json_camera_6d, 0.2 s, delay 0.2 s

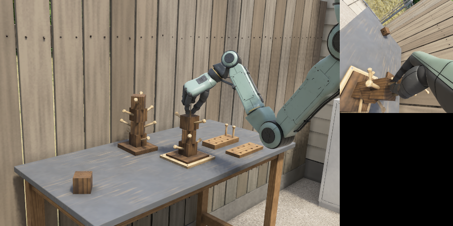R 86 -11 1505, -24 79 57, -91 3 -42, 0, tips 20 44 148, 22 68 151, 8 54 79, -13 50 70. Camera 569, 4 -97 -24
{"arm": {"position": [0.086, -0.011, 1.505], "rotation": [0.350, 0.617, -0.705, -0.906, 0.031, -0.423], "gripper": 0.000, "thumb": [0.020, 0.044, 0.148], "index": [0.022, 0.068, 0.151], "middle": [0.008, 0.054, 0.079], "ring": [-0.013, 0.050, 0.070]}}

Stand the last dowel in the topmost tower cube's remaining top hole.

{"arm": {"position": [0.085, -0.008, 1.505], "rotation": [0.350, 0.618, -0.704, -0.906, 0.032, -0.423], "gripper": 0.000, "thumb": [0.021, 0.049, 0.147], "index": [0.022, 0.064, 0.149], "middle": [0.008, 0.054, 0.079], "ring": [-0.013, 0.050, 0.070]}}
